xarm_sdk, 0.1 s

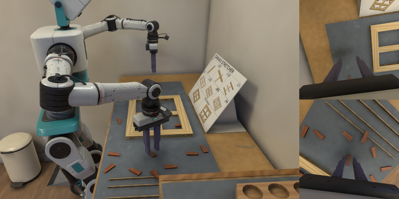R 345 -467 44, 0 0 -100, -96 -27 0, 30. L 540 160 153, 0 0 -100, -23 -97 0, 58. Base. Camera 162 -1144 613, 23 86 -45, 96 -27 -3
right.set_servo_cartesian([344.6, -467.5, 44.1, -179.9, 0.1, -74.4])
right.set_gripper_position(200)
left.set_servo_cartesian([539.6, 159.9, 153.1, 179.9, -0.1, -13.5])
left.set_gripper_position(386)
base.move(0.0, 0.0, 0.0)

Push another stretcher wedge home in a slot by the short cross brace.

right.set_servo_cartesian([344.6, -467.5, 29.1, -179.9, 0.0, -74.4])
base.move(-0.3, 0.0, 0.0)
